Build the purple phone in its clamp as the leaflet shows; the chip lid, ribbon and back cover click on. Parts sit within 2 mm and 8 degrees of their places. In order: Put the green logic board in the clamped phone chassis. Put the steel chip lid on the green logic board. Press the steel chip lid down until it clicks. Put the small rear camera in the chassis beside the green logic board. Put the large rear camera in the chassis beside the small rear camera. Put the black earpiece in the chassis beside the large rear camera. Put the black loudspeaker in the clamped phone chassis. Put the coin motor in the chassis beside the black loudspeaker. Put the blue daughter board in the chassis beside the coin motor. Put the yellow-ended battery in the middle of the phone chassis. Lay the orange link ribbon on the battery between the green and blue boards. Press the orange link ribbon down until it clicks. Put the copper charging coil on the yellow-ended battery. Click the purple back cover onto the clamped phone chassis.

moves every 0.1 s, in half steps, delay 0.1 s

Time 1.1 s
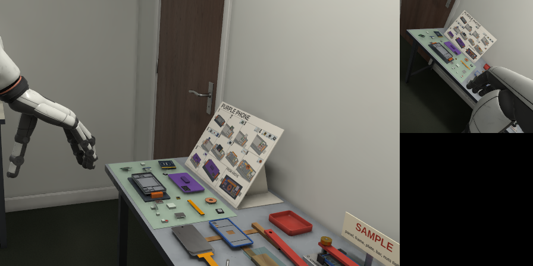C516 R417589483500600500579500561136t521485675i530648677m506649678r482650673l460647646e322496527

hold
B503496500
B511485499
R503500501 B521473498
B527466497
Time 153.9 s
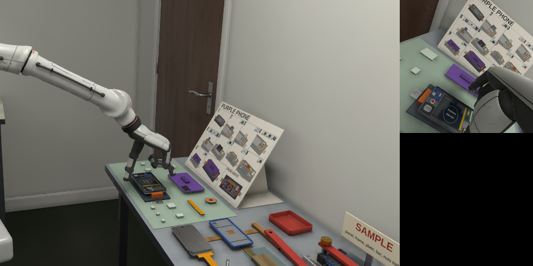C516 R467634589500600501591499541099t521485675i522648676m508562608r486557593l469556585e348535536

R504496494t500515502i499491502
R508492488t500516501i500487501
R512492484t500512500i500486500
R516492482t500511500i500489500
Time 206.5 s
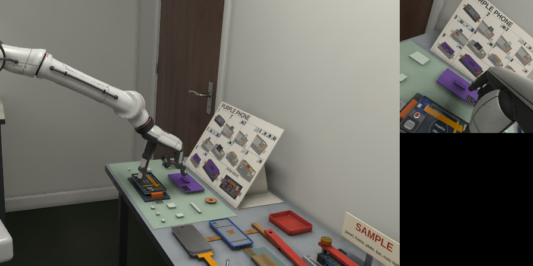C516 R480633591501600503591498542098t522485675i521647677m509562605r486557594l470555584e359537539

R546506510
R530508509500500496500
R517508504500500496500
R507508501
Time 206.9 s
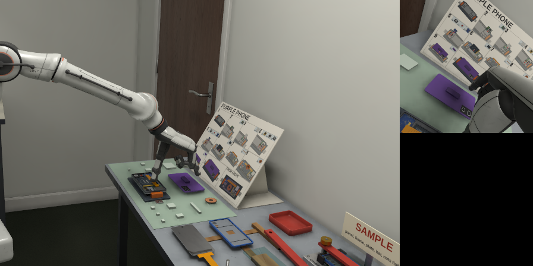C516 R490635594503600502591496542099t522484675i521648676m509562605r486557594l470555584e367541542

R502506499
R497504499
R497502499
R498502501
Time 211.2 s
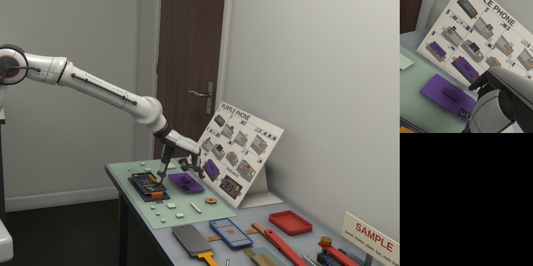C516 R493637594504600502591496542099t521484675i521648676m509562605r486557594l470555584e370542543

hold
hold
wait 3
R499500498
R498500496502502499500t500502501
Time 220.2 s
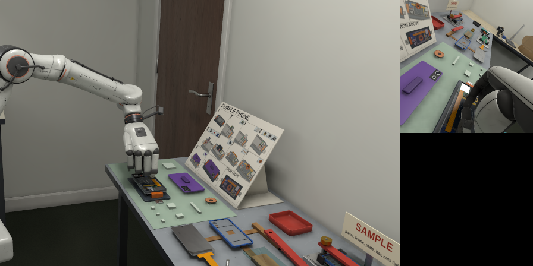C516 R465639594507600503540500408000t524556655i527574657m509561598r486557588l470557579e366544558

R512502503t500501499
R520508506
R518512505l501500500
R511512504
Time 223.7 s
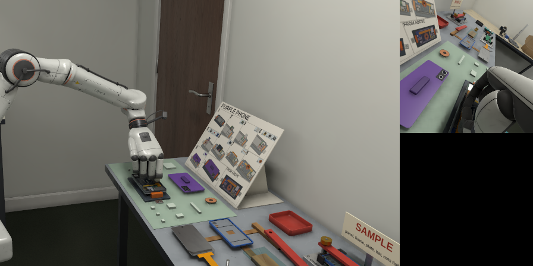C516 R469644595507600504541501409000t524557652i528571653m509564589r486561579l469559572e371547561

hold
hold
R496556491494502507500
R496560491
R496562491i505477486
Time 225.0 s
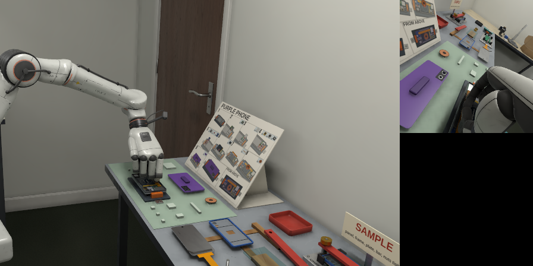C516 R469644595506600503540500409000t524557652i527571654m509563589r486561579l469559572e371547561

R499500498498500501500
R499494498499502498500t505528484
R499488498
R497486499i505476483m500501500
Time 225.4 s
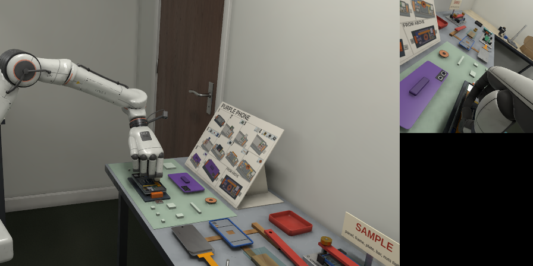C516 R469643595507600503540500408000t524558654i527571655m509563589r486561579l469559572e370547561

R497488499
R497492499t505527483
hold
hold
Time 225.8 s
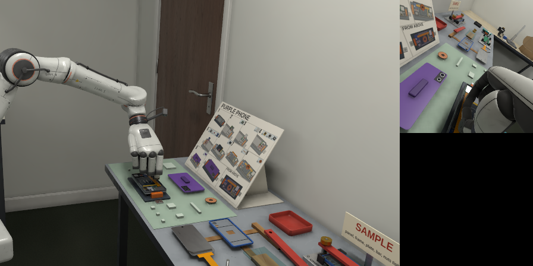C516 R469641595507600503540500408000t524558654i527572655m509564589r486561579l469559572e370547560

R503492497500488500500i505477483
R508484494500474500500t504519487i504484487m500499502r500499501l500500501
R515482489500460500500t501498496i500505497m500497505r500499502l501497504
R518486486502450499500t499478501i497526501m500496511r500495509l502496508
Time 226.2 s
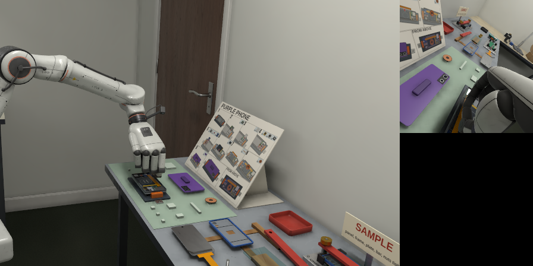C516 R470639595506600503552500414000t524558653i527572654m510563590r486561580l469559573e368545558

R521486484502440499500t499473504i496530504m499499509r500498508l501498506
R523486483502436499500t499477505m499500506r500499505l501499504
R526490484501434497500t500491500i499508501m500501506r500500503l500500502
R524492485501434497500m500501505r500500503l501500502
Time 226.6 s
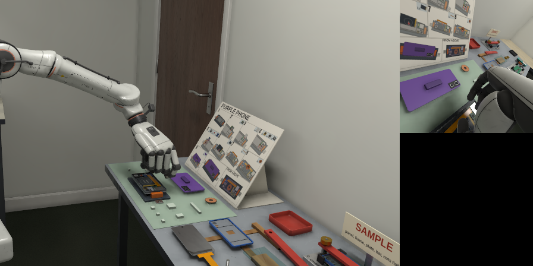C516 R475636592503600506584500446029t523531656i523602657m509561601r486558588l470555581e361540550

R521494484502436499500t500501499i500499500r500500503l501500503
R521496484502440499500r500500503
R522496486504446498500r500500503l500500502
R519498487504454498500t500501500i500499499
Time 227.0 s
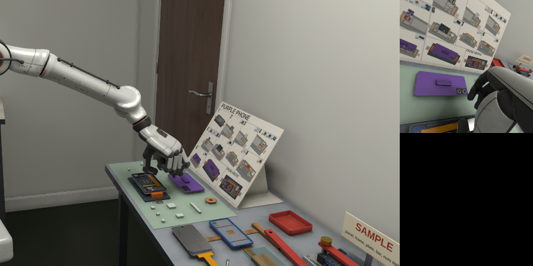C516 R480636589500600506600501490029t523531655i523601657m509562605r486557592l470555584e358538543

R517500488503460497500
R515502489501464497500t500501500
R513502490502470499500
R510504493502478499500
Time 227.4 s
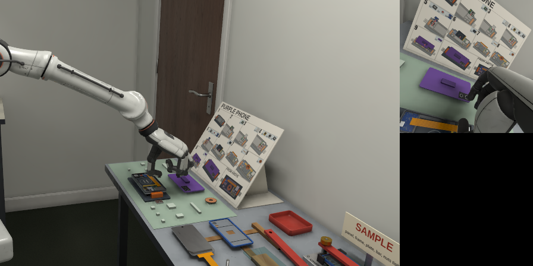C516 R484636587499600506598500520028t523532655i523601656m509562605r486557594l470555585e360538541

R505504496502486499500
R501504497
hold
R497498499502500499500
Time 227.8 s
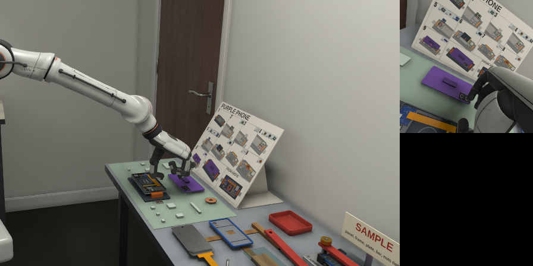C516 R485637587498600506596500529028t523532655i523601656m509562605r486557594l470555585e363539540

hold
hold
hold
R516496491500510500500
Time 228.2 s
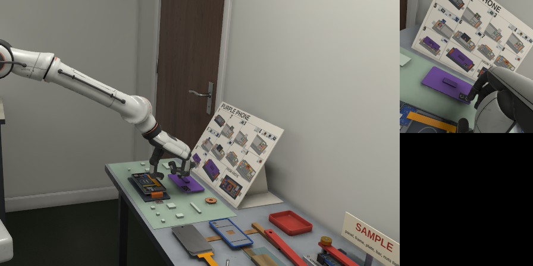C516 R485637587499600507596499529028t523532655i523601656m509562605r486557594l470555585e363539540

R532494479500520500500
R548498470500532500500
R560504463497540499500
R573510457497546497500
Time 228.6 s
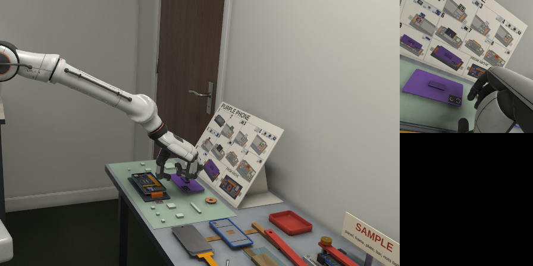C516 R493636582499600507599500511028t523532655i523601656m509562605r486557594l470555585e366540541

R577516455497548497500
R573518457497546497500
R564518461495540498500
R550516469495532498500
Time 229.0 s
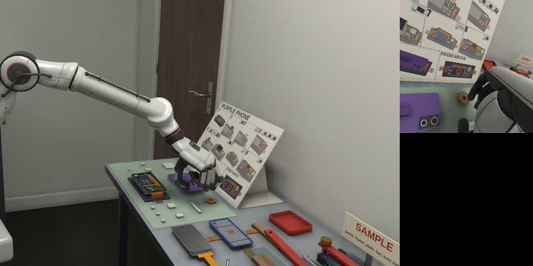C516 R507640574501600506598500481028t523532655i523601656m509562605r486557594l470555585e378546544

R540516476497524497500
R527514482497516497500
R517512488497510499500
R508506494499506498500
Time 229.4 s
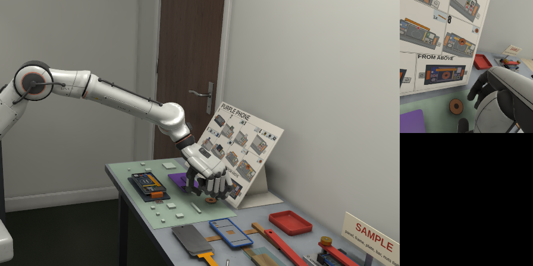C516 R517643568502600504593499463028t523532655i523601656m509562605r486557594l470555585e386553546

hold
hold
hold
hold
R504506514
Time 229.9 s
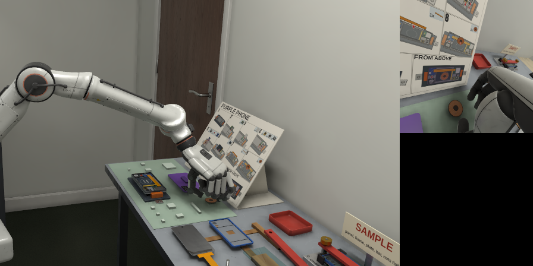C516 R518644567503600504592499460028t523532655i523601656m509562605r486557594l470555585e388554546

R509514526
R508520523
R503516512
R500510504
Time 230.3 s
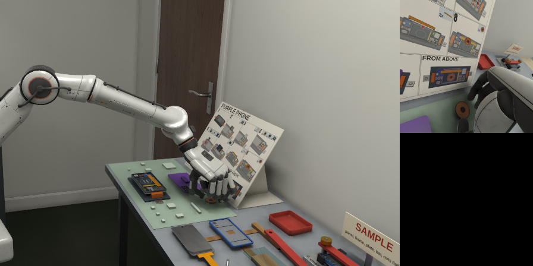C516 R519647571503600504592499460028t523532655i523601656m509562605r486557594l470555585e390556548

hold
hold
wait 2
Rt501507500i500496500
hold
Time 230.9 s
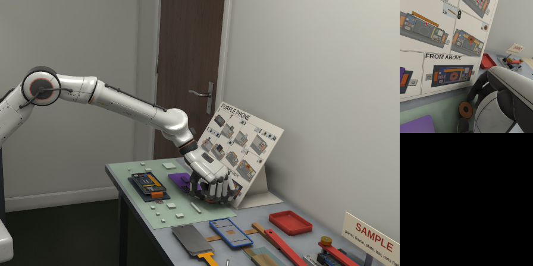C516 R520649572503600504592499460028t523532655i523601656m509562605r486557594l470555585e390557549

Ri501496501
Ri500496500
Rt500501500i500495500
Rt500499500i500500499
Rt500499499i500498499m500500499r500500499l500500499
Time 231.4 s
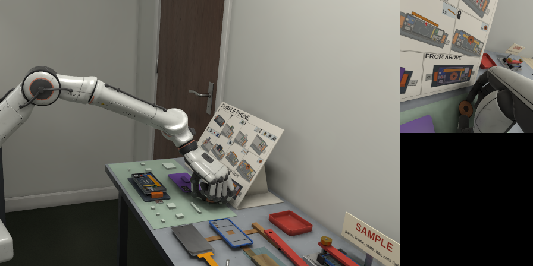C516 R520649572503600504592499460018t524539655i524595657m509562605r486557594l470555585e390557549

Rt500502499i500497499m500500495r500500496l501501496
Ri500496499
Rt500503499i500496499m500500495r500500496l501501496
R498496501m500500496r500500496l501501497
Rm500500496r500500496l500501497
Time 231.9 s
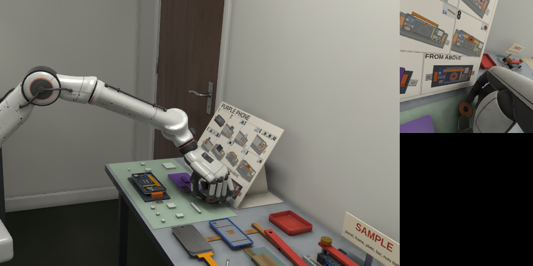C516 R520649572503600504592499460018t524539654i524593656m509562600r486557590l470556581e390557549

R497494499t500503500i500498500m500500496r499501496l500501497
R499492498i500498500m500500496r499501496l500501497
R499486498t501503500m500501496l500501497
R500482500i501497499r500501497
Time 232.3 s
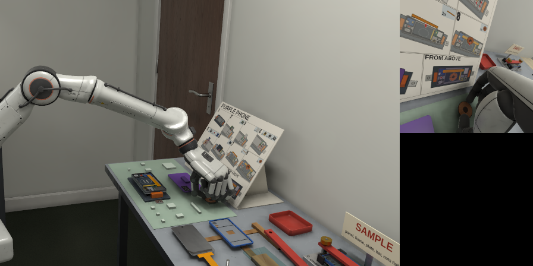C516 R520648572503600504592499460015t524541654i524592656m509562594r486558584l470558576e390556549

R498480501t501503499i501496499r500502498
R498482501
R497486499
R499492498
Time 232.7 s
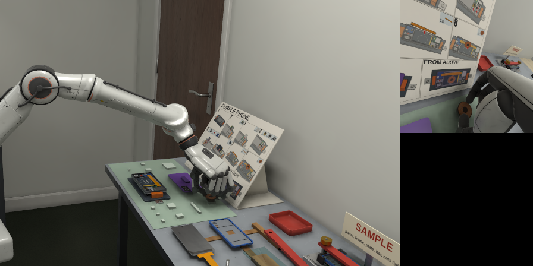C516 R520644572503600504592498460015t524541655i525591656m509563592r486560582l469558574e390556549

hold
hold
hold
hold
R479490507500502500500
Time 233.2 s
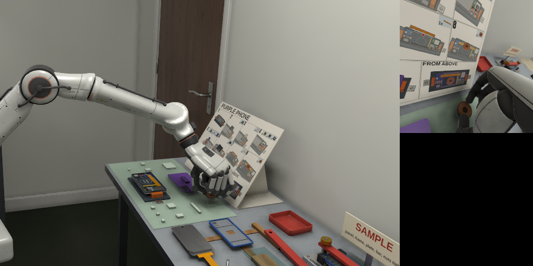C516 R520644572503600504592499460015t524541655i525591656m509563592r486560582l469558574e389556548

R458480514500504500500
R433474523498508501500
R416478528498512501500
R398480536496514502500
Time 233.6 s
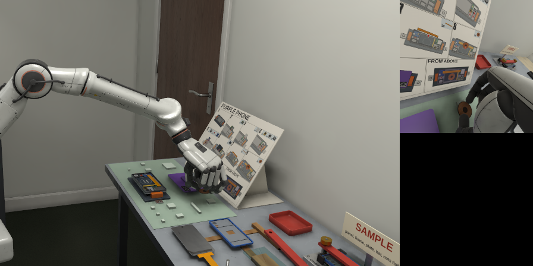C516 R512641575503600503590498457015t524541655i525591656m509563592r486560582l469558574e383551549

R382482541497516503500
R381488542497516503500
R384496540498516505500
R395502535498514505500
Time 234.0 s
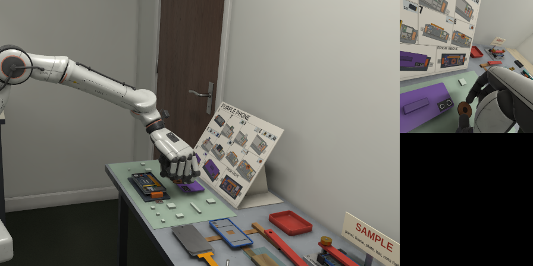C516 R491638582504600502586498448015t524541655i525591656m509563592r486560582l469558574e368542549

R411506530498512505500
R426512526498508505500
R441516519500506504500
R461518511500504504500
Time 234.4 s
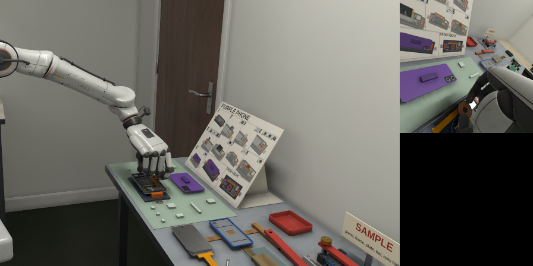C516 R469639590503600500580498440015t524541655i525591656m509563592r486560582l469558574e359539549

R478516505
R490512502
hold
hold
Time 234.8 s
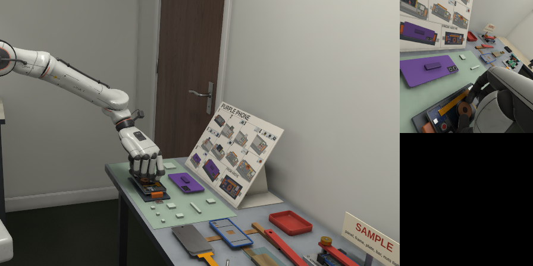C516 R463642592502600500579499439015t524541655i525591656m509563592r486560582l469558574e357539550

hold
R499498498500502500500
hold
hold
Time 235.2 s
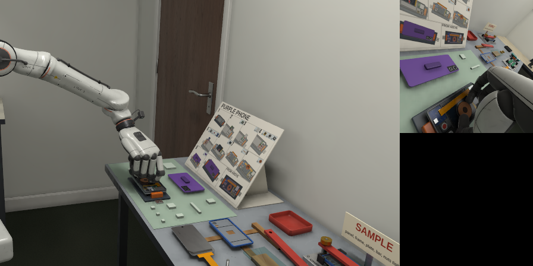C516 R463642592501600500578499438015t524541655i525591656m509563592r486560582l469558574e358539550

R499500498504500498500
R499500498505500498500
hold
R499498498502500499500
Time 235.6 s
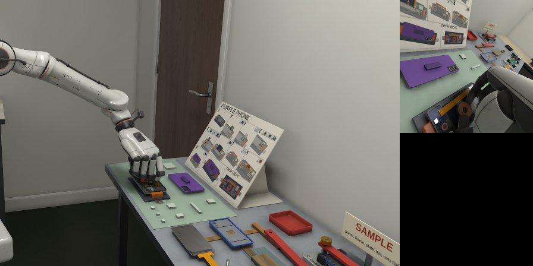C516 R463643592502600502578500438015t524541655i525591656m509563592r486560582l469558574e357539549

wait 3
Rt500502500i500499500
Rt501500500i500499500
Rt500499500i500501500
Rt500498500i500502500
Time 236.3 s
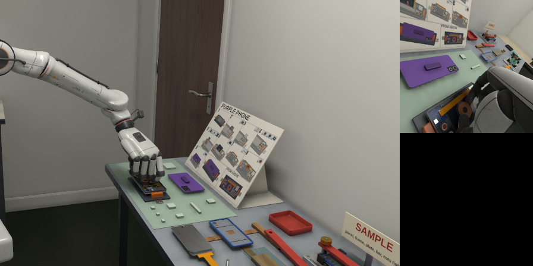C516 R463643592502600503578500438015t524541655i525591656m509563592r486560582l469558574e357538549

Rt500497500i500503500
Rt499497500i499504500m500500502r500499502l500499502
Rm500499507r500497504l501497504
Rt500499500m500499510r500496505l501497504
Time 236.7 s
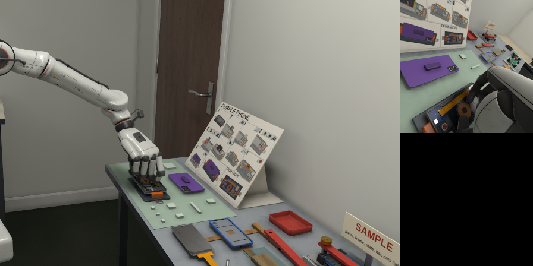C516 R463643592503600503578500438020t524538655i525594656m509563592r486559582l469558575e357538549

Ri500501500m500500508r500497505l501497504
Rm500500506r500500503l500500502
R499496498r500500503l501500502
R499492498r500500503l501500503
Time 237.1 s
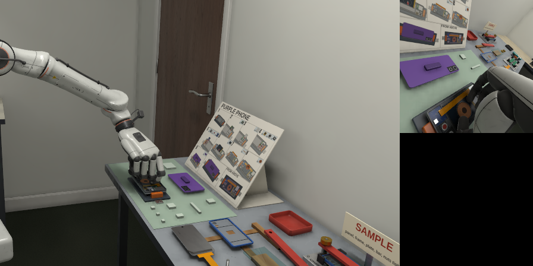C516 R463643592502600503578500438021t524536655i524596656m509562603r486556588l470554580e357538549

R499488498m500500501r500500503
R496488495l500500502
R494492492r500501502l500501502
R491496489
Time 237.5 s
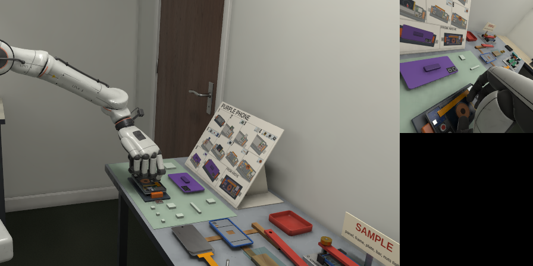C516 R463641592503600503578500438021t524536655i524596656m509562605r486556592l470554583e356538548

Rr500501502
R496498495
hold
hold
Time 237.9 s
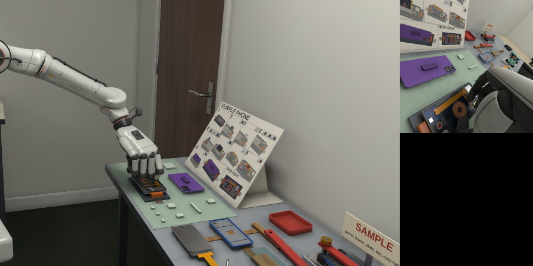C516 R462641590503600503578500438021t524536655i524596656m509562605r486557594l470555584e355538547

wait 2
R512494503500488500500t500505500i500495500
R528490509500476500500
R543488514500466500500i500495500
R554490518498456501500t500502500
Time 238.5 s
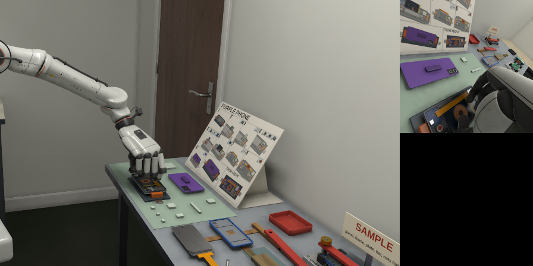C516 R465640591502600503584500445016t524540655i524593657m509562605r486557594l470555584e355538547

R564492522500448500500
R570494524500442500500t500500499i500497499r500500499
R570498524502442499500t501505497i502492497m500500497r500500496l500501497
R570500524501444497500t500500499i500498500m500500501r499500500l501500500
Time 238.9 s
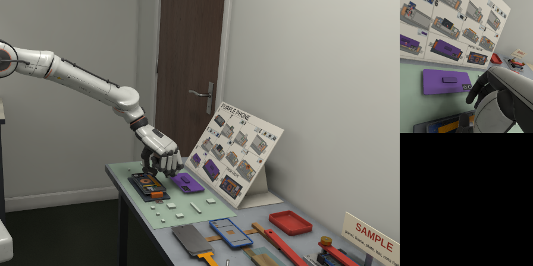C516 R478639596499600501598501480013t524542655i525590657m509562605r486557594l470555584e361539548

R564500522501448497500t500500501i499503501l500500501
R558502518503454497500m500500502r500500502
R550502515504462494500
R541504513502470495500
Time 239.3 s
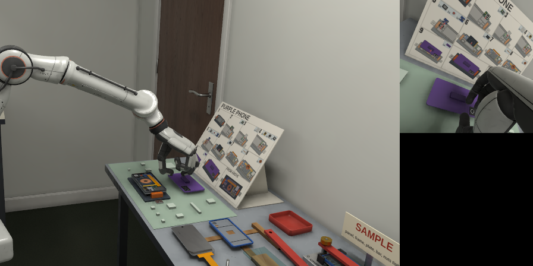C516 R491640601498600499598502519011t524543654i525590657m509562606r486557594l469556584e372544549

R528506509503478497500
R520510506504486498500
R512506501502492499500
R503500501
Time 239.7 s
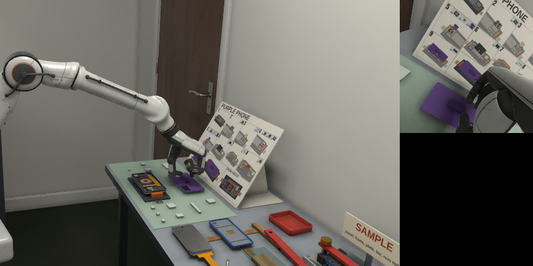C516 R499641603500600500593500536012t524543655i524591657m509562606r486557594l469556584e378548549

hold
hold
hold
R493506514
